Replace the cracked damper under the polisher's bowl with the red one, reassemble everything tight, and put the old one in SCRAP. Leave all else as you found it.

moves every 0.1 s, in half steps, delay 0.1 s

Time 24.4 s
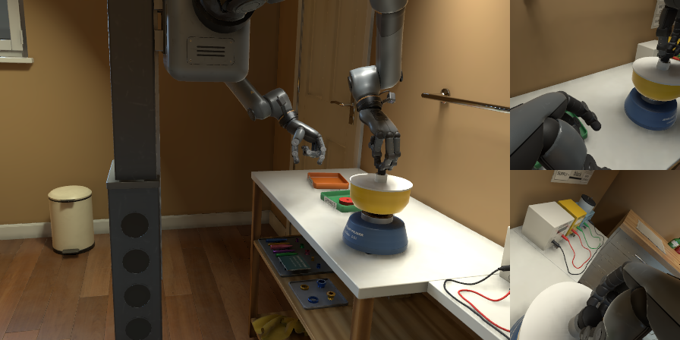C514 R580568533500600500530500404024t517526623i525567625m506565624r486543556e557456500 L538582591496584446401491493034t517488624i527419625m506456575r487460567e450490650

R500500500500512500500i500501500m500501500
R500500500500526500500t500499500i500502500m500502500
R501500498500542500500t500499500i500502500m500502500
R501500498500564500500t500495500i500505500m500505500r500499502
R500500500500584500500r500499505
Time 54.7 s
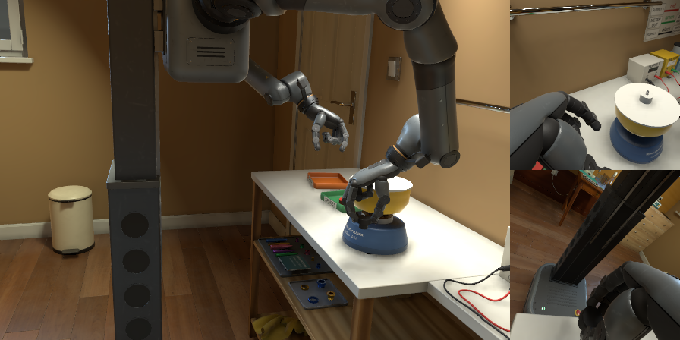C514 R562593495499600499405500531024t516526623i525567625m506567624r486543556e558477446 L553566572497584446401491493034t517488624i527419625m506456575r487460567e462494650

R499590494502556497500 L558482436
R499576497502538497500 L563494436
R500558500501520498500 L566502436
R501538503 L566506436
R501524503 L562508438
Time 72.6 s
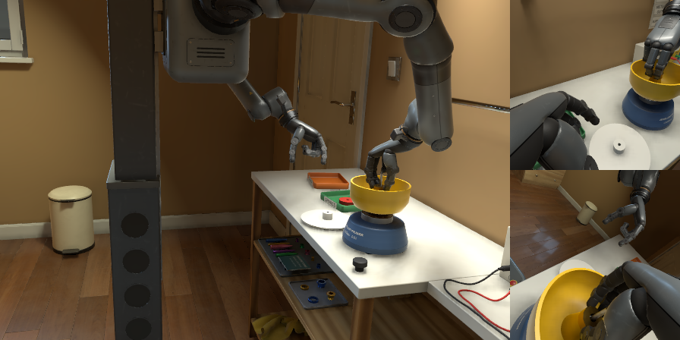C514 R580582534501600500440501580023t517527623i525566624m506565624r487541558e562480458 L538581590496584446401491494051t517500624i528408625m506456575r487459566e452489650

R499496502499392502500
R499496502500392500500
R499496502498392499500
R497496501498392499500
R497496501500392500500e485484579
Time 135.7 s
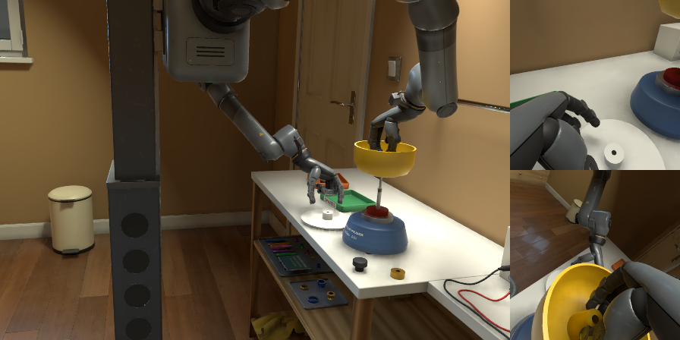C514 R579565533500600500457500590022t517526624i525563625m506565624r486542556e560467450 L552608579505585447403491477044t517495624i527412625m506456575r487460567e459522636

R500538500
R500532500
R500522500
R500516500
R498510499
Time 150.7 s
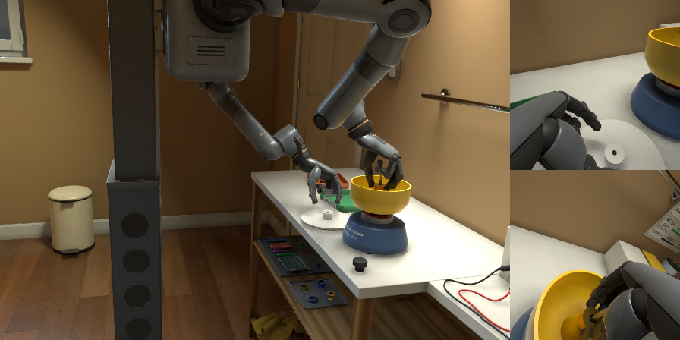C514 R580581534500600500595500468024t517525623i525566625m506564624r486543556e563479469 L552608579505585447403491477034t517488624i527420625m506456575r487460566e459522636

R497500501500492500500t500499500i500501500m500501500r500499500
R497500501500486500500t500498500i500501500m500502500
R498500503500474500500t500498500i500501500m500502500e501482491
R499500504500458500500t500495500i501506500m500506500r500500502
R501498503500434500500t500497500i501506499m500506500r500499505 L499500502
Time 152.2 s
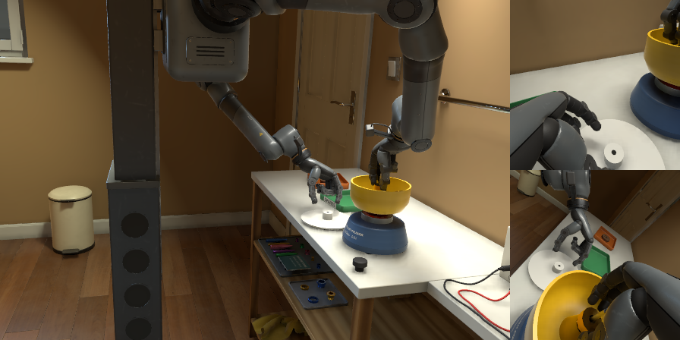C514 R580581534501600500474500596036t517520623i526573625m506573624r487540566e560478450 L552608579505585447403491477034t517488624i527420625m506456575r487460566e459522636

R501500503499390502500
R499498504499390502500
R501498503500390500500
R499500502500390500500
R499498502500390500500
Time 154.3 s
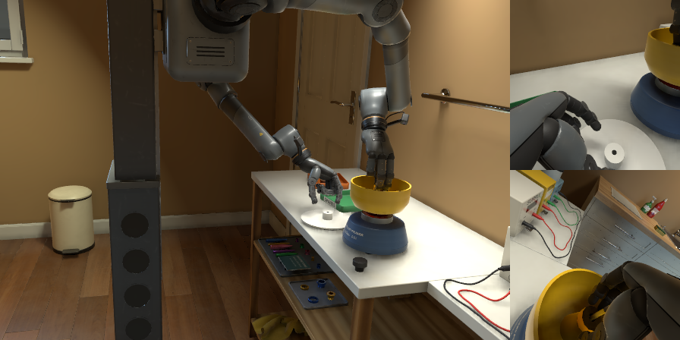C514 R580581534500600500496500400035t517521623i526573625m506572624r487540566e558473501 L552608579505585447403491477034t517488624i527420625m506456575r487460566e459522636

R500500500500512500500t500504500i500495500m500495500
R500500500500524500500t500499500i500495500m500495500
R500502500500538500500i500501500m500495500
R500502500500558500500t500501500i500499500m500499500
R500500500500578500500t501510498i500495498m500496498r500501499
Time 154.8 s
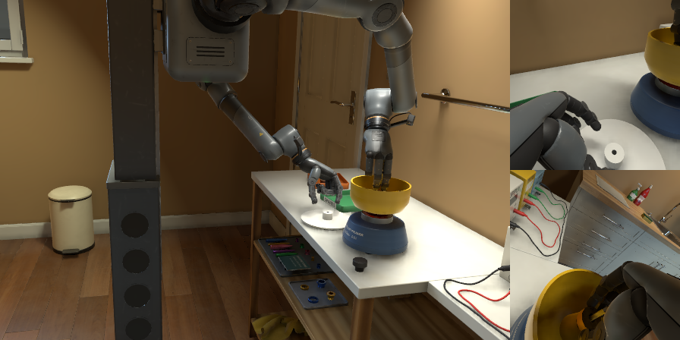C514 R580581534500600500472500404027t517523624i525569625m506565625r487540566e558478499 L552608579505585447403491477034t517488624i527420625m506456575r487460566e459522636

R500500500500596500500t502520495i499489497m500492496r500500497
R500500500500606500500t503525492i499487496m500489495e508530460
R501500498502610501500r500500497
R501500498502610501500t504524493i499487497r500500497
R499500497502610501500r500500497
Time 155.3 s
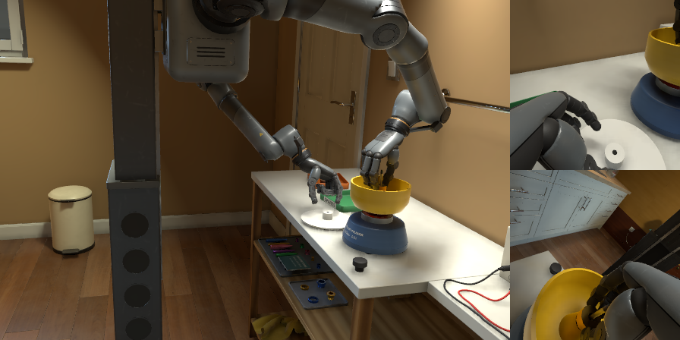C514 R580581534500600500410500457022t516526623i525567624m506563623r487540563e560485490 L552608579505585447403491477034t517488624i527420625m506456575r487460566e459522636

R499500497500610500500r500500497
R499500497500612500500e505484397
R499500497503612499500i499487496m500491497r500501497
R498500496503610499500
R497500498502610501500
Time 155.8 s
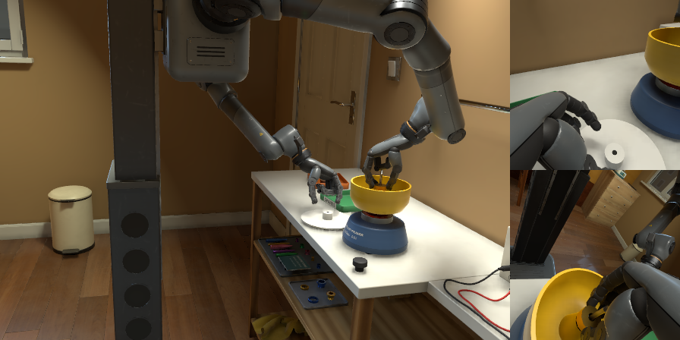C514 R580581534500600500418500557022t515526623i525567625m506563624r487540559e562484465 L552608579505585447403491477034t517488624i527420625m506456575r487460566e459522636

R497500501502610501500r500501499
R497500501501612498500
R494500501501610498500
R495500504503610499500
R495500504502610501500e510450531
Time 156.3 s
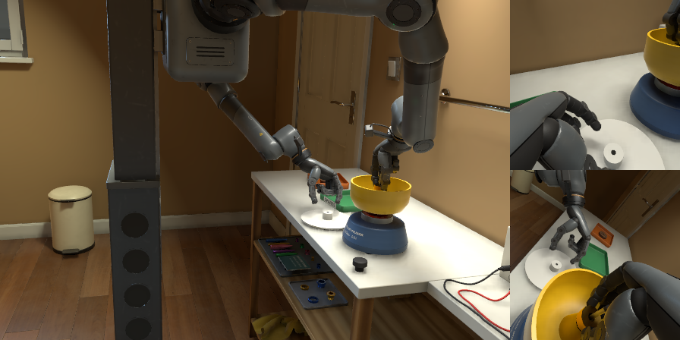C514 R581582534500600500509500600022t515526623i525567625m506563624r487542557e559476447 L552608579505585447403491477034t517488624i527420625m506456575r487460566e459522636

R497498505500610500500e511478534
R498500503498610499500t506525492r500501499e507522522
R496500502498610499500
R496500502498610499500
R496500502498606499500e509546557
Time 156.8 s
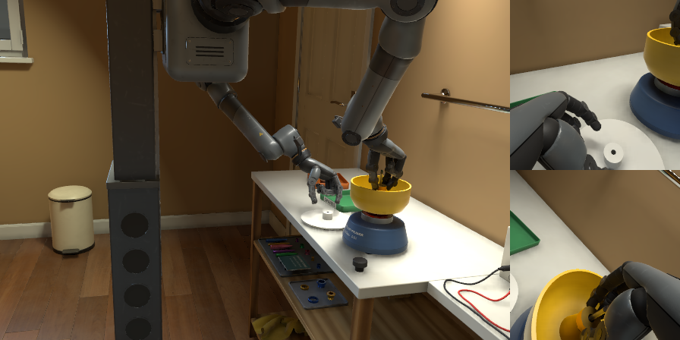C514 R580582533499600501595500532022t515526623i525566624m506563624r486543556e561478456 L552608579505585447403491477034t517488624i527420625m506456575r487460566e459522636

R497500505498592499500
R497500505498572499500e503532546
R497500505498540499500
R499500504500514500500
R499500504
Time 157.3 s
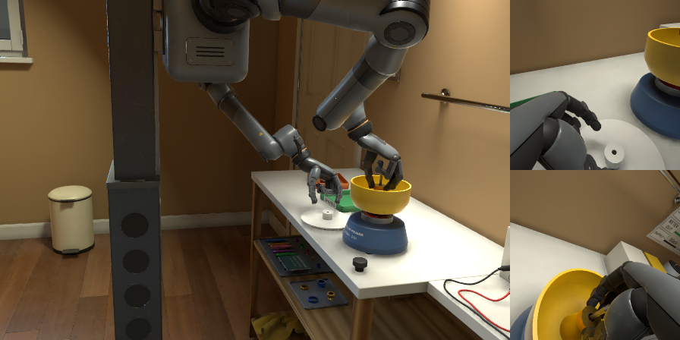C514 R580582533500600500595500469022t516526623i525567624m506563624r486543556e562484465 L552608579505585447403491477034t517488624i527420625m506456575r487460566e459522636

hold
Rt505519495i499490498m500494498
Rt502506499i500497499m500498499
R499500504498496499500t500499500i500501500m500501500
R499500504498492499500t500499500m500501500
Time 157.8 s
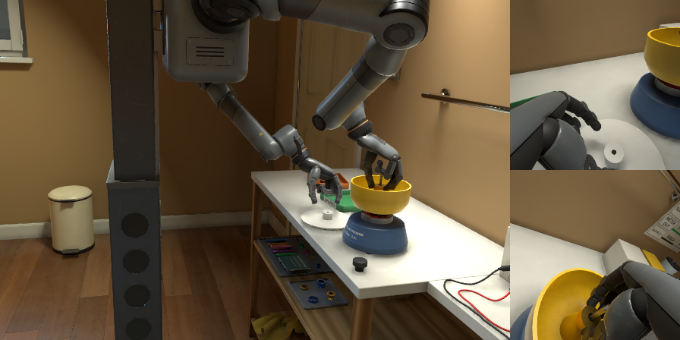C514 R580582533500600500595500468024t516525623i525567625m506564624r486543556e562485465 L552608579505585447403491477034t517488624i527420625m506456575r487460566e459522636

R499500504500486500500t500498500i500502500m500502500
R499500504500472500500t500498500i500502500m500502500
R499498502500456500500t500495500i501505500m500507500r500499502
R499498502500436500500t501496500m500508500r500499505e499464466
R500498500500416500500t501498500i500502500r500499505
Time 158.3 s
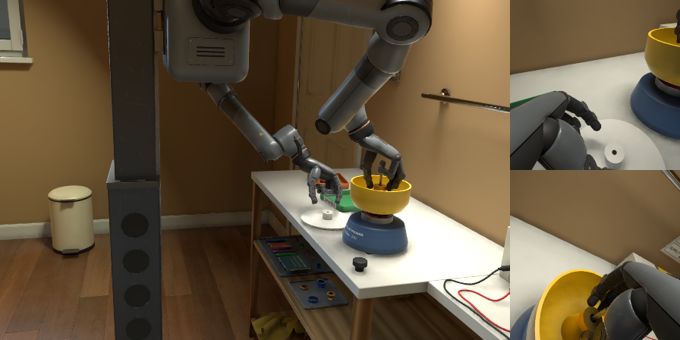C514 R580582534500600500600500501035t516520623i526573625m506571624r487542558e562480460 L552608579505585447403491477034t517488624i527420625m506456575r487460566e459522636

R501498498501402498500m500502500r500499505e492460451
R501500498501394498500r500499505 L501500498
R500500500500390500500r500499505
R500498500499390502500
R498498499500390500500
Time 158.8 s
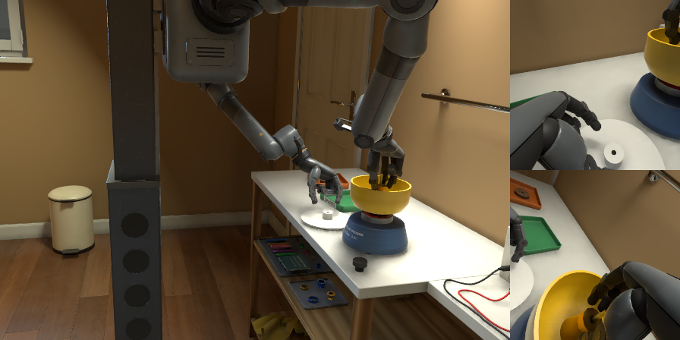C514 R580582534501600500563500578037t517520623i526573625m506573624r487540565e560473450 L552608579505585447403491477034t517488624i527420625m506456575r487460566e459522636

R500500500500388500500r500500501
R501502498499388502500 L499500502
R500500500499390502500e510528536
R499500502500392500500
R501498503500390500500 L500500500
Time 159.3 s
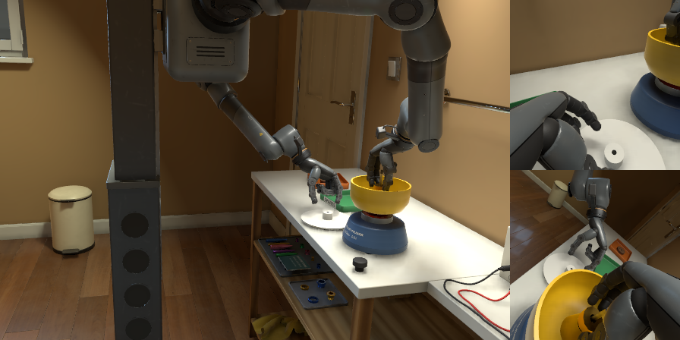C514 R580582534501600500464501593037t517520623i526573625m506573624r487540567e560477451 L552608579505585447403491477034t517488624i527420625m506456575r487460566e459522636

R501498503499390502500
R501498503499390502500
R498500503499390502500
R498500503498390499500
R499498502498390499500
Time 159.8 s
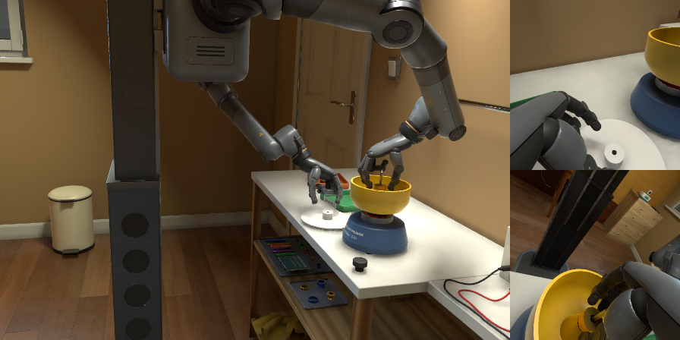C514 R580582534500600501401500517037t517520623i526573625m506573624r487540567e563484475 L552608579505585447403491477034t517488624i527420625m506456575r487460566e459522636

R499498502498390499500
R498500503498390499500
R501500503498390499500
R501498503498390499500
R499498502500392500500
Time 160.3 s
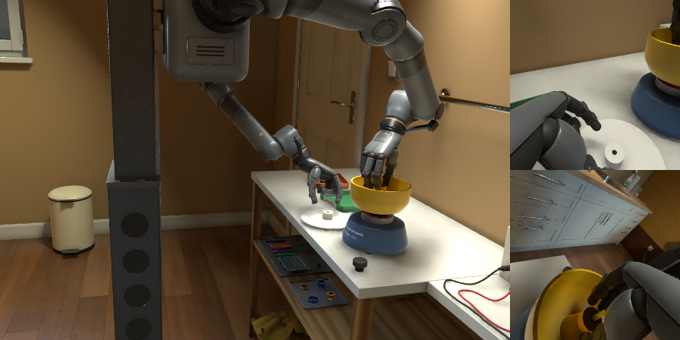C514 R580581533500600500444500417037t517520623i526573625m506573624r487540567e559481497 L552608579505585447403491477034t517488624i527420625m506456575r487460566e459522636

R499500502500406500500
R499500502501426498500
R499498502500460500500
R500498500498488499500
hold
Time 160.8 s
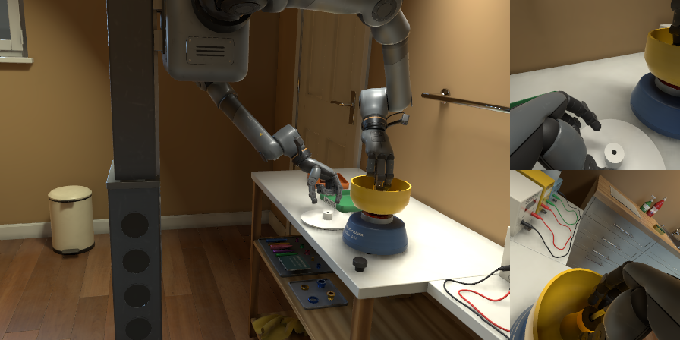C514 R580581534500600500496500400037t517520623i526573625m506573624r487540567e558473501 L552608579505585447403491477034t517488624i527420625m506456575r487460566e459522636

hold
Rt500503500i500497500m500498500
R498500499502502501500t500505500i500495500m500495500
R498502499502506501500i500495500
R500502500500510500500t500504500i500495500m500495500
R502500501500522500500t500499500i500499500m500495500
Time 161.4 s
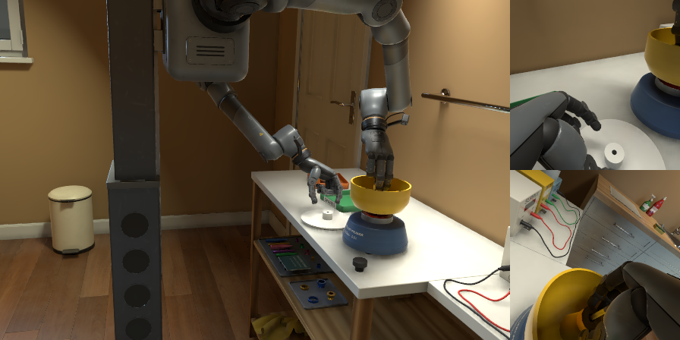C514 R580581534500600501494501400029t517524623i526569625m506569624r487540567e558473501 L552608579505585447403491477034t517488624i527420625m506456575r487460566e459522636

R500500500500538500500m500495500
R500502500500560500500m500498500
R499500502500580500500t501510498i500494498m500497498r500500499
R500500500502596501500t502518496i499490498m500493497r500500497
R502500501502604501500t503526492i499486496m500490495
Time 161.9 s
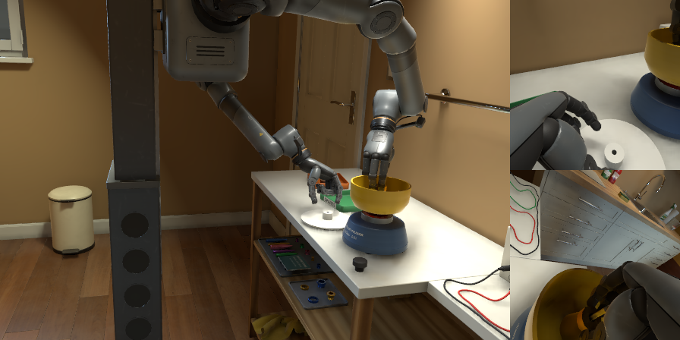C514 R580581534501600500450500414026t517524623i525568625m506565624r487540567e559480498 L552608579505585447403491477034t517488624i527420625m506456575r487460566e459522636

R500500500502608501500t503522494i499488497m500492497r500500497
R500500500502610501500t503523493i499486496m500491496r500500497
R498500499502610501500r500500497
R498500499500610500500r500500497e512490409
R500500500499610502500i499487496r500500497
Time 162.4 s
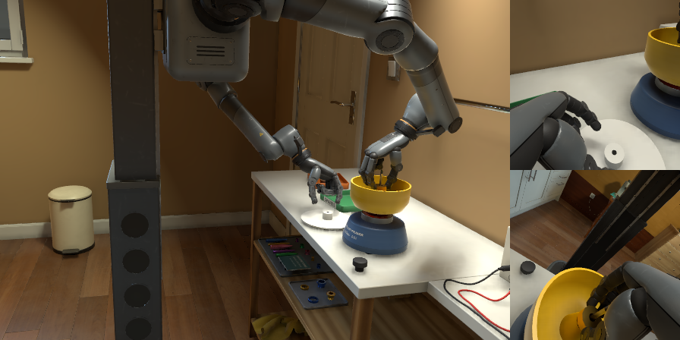C514 R580582534501600500400500509023t516526623i525567625m506564623r487540561e562486476 L552608579505585447403491477034t517488624i527420625m506456575r487460566e459522636

R500500500502610501500
R498500499503610499500m500491497r500501497
R498500499503610499500
R500500500502608501500
R499500502502610501500r500501499
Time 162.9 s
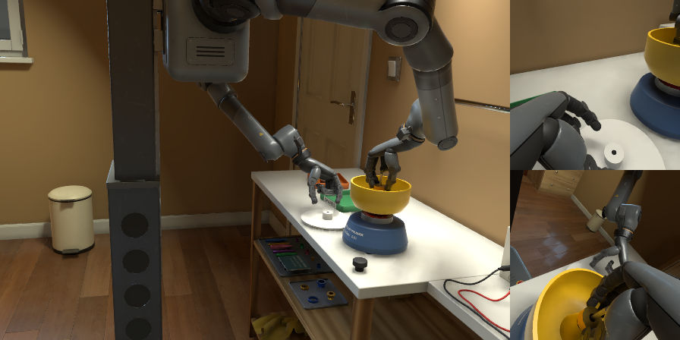C514 R580582534500600500458500591023t515526623i525567625m506564624r487541557e559481450 L552608579505585447403491477034t517488624i527420625m506456575r487460566e459522636

R499500502500610500500
R498500503500610500500
R498500503503608499500e511448534
R499500504501610498500e510484528
R499500502498610499500t506524493r500501500e507522522
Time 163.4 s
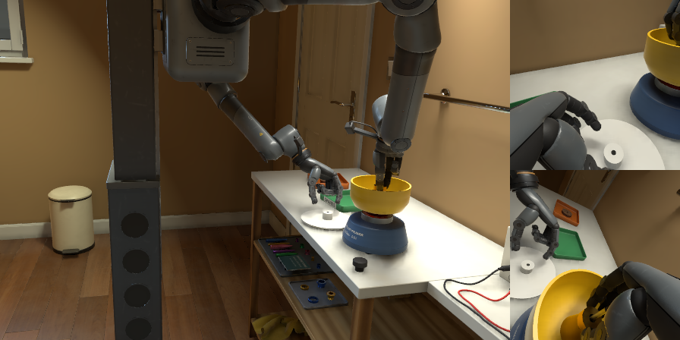C514 R580582534499600501549499587023t515526623i525566624m506564624r486542556e560471450 L552608579505585447403491477034t517488624i527420625m506456575r487460566e459522636

R499500502497608501500
R499502502497610501500
R498502503498608499500e510544560
R498500503498592499500
R498500503498570499500
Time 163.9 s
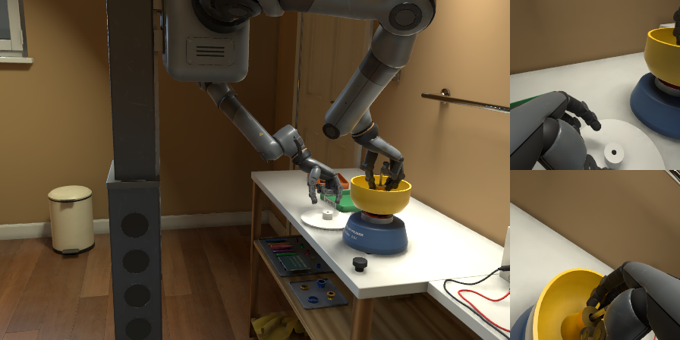C514 R580582533499600501600501501023t517526623i525566624m506564624r486543556e562479460 L552608579505585447403491477034t517488624i527420625m506456575r487460566e459522636

R499502502498540499500
hold
R499500502
L501500498
hold
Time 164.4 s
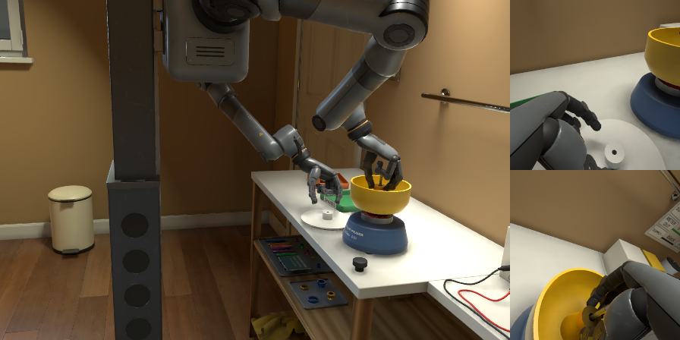C514 R580582533500600500595500468023t517526623i525567625m506564624r486543556e562485465 L552608579505585447403491477034t517488624i527420625m506456575r487460566e459522636

hold
R501502503
R501502506 L499500502
L499500502
Rt502523493m500492497
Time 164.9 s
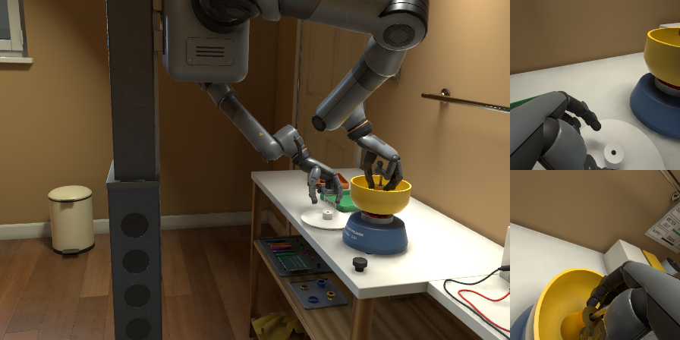C514 R580582533500600500595500468023t517526623i525567625m506564624r486543556e562485465 L552608579505585447403491477034t517488624i527420625m506456575r487460566e459522636

hold
hold
Rt502512497i499493498m500496498
R501500503500498500500t501500500i500499500m500499500
R501500503500494500500t501499500i500501500m500501500
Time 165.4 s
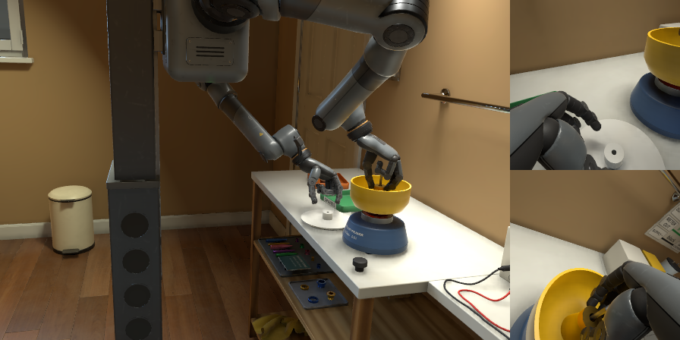C514 R580582534500600500595500468023t516526623i525567625m506565624r486543556e562485465 L552608579505585447403491477034t517488624i527420625m506456575r487460566e459522636

R501502503500488500500t501498500i500501500m500501500
R499500504500474500500t500498500i500502500m500502500e501484491
R501500503500458500500t500498500i500503500m500502500
R502500501502436501500t500496500i500505500m500506500r500498504e499466466
R500500500502416501500t500497500i500503500m500507500r500497506
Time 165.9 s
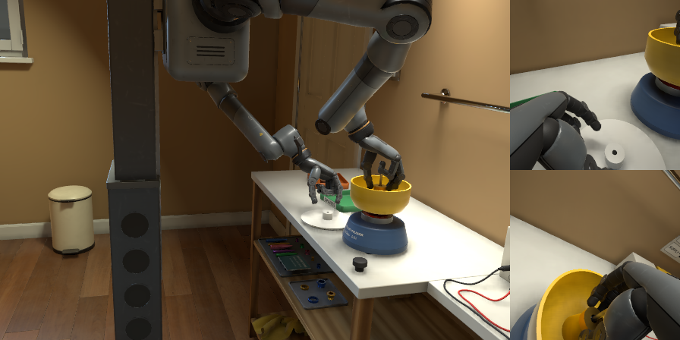C514 R580582534500600500600500501032t517522623i526571625m506569624r486543557e562480461 L552608579505585447403491477034t517488624i527420625m506456575r487460566e459522636

R500498500501402498500m500505500r500498507e491460446
R501498498501394498500r500499506
R501500498500392500500m500499500r500500504e489474456 L501500498
R501500498500390500500m500499500
R501500498500388500500t500501500r500500501 L500500500
